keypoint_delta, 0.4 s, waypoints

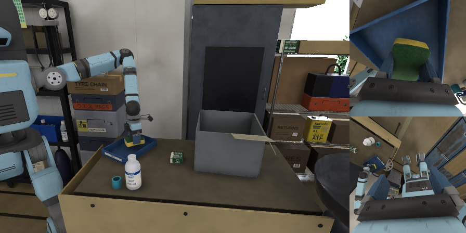R -477 -51 489, 0 100 0, -78 0 -63, 94. L -208 516 1002, 0 100 0, 46 0 -89, 56. Camera 569, 0 36 93, 100 -1 0

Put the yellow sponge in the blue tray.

R500500500 L498525500496500502501500495
